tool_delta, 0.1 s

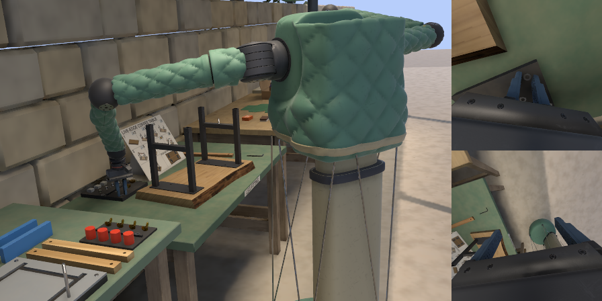R 535 199 2463, 0 100 1, 92 0 -39, 110. L -531 741 2020, 0 100 0, -86 0 -51, 22. Base. Camera 1491, -2 27 96, 100 6 0

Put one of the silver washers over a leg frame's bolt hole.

R500499500500500500500 L500500501500500500491 B500500500
